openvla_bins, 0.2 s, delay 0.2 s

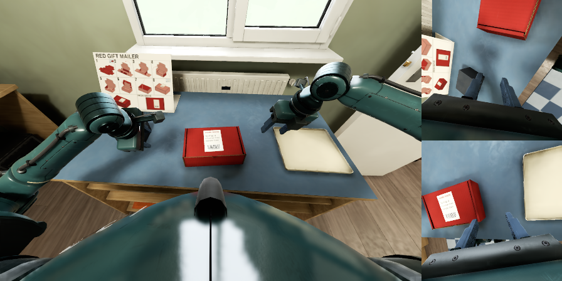R 216 -37 484, -18 42 89, 98 6 17, 60. L -214 -8 472, -3 21 98, 6 98 -21, 40. Base. Head 0 50. Camera 533, 0 -64 -76

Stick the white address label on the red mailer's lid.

129 128 128 128 128 128 139 128 128 128 128 128 128 93 128 128 128 128 128
